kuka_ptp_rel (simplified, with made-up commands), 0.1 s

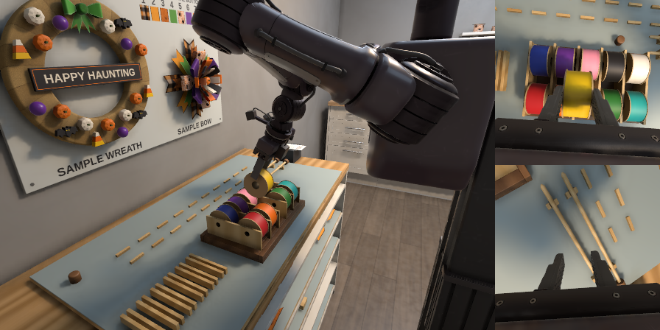R joints 111 60 -122 104 -60 -3 -113, 533 -300 152, 28 4 -96, 88 -42 24, 38. L joints 119 20 -112 127 -71 -9 14, 421 51 211, 42 0 -91, 0 -100 0, 40. Torso joints 811. Base. Camera 72 709 527, 47 -80 -37, -87 -50 -3

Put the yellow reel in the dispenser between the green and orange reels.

R: PTP_REL {A1 0.77, A2 1.28, A3 -1.21, A4 -2.37, A5 0.10, A6 1.28, A7 -6.85}
L: PTP_REL {A1 -0.24, A2 -2.08, A3 0.28, A4 0.05, A5 -0.09, A6 -0.15, A7 2.18}
L: GRIP(30.4)
